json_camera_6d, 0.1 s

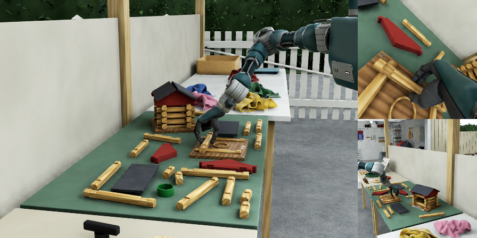R 109 82 1755, -1 97 25, -98 -6 18, 25, tips 16 27 125, 24 68 125, 6 67 126, -10 43 56, -22 42 51. Base. Camera 524, -1 -97 -23
{"arm": {"position": [0.109, 0.082, 1.755], "rotation": [-0.190, 0.248, -0.950, -0.982, -0.059, 0.181], "gripper": 0.025, "thumb": [0.016, 0.027, 0.125], "index": [0.024, 0.068, 0.125], "middle": [0.006, 0.067, 0.126], "ring": [-0.010, 0.043, 0.056], "little": [-0.022, 0.042, 0.051]}, "base": [0.000, 0.000, 0.000]}

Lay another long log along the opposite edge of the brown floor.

{"arm": {"position": [0.109, 0.074, 1.753], "rotation": [-0.190, 0.248, -0.950, -0.982, -0.059, 0.181], "gripper": 0.032, "thumb": [0.016, 0.023, 0.125], "index": [0.024, 0.071, 0.125], "middle": [0.006, 0.070, 0.126], "ring": [-0.010, 0.041, 0.062], "little": [-0.022, 0.041, 0.055]}, "base": [0.000, 0.000, 0.000]}
